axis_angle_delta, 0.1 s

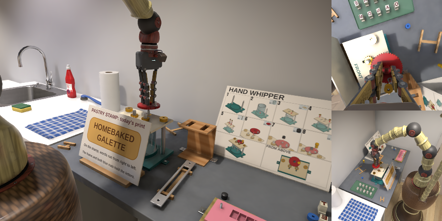R 566 -9 218, -1 0 -100, 97 -26 -1, 21. Base. Camera -62 -515 448, 78 53 -33, 57 -82 3

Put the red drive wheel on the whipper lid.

position: 0.0 0.1 -0.2; rotation: -0.03 -0.98 0.21 1.2; gripper: 1.3
base: 0.0 0.0 0.0
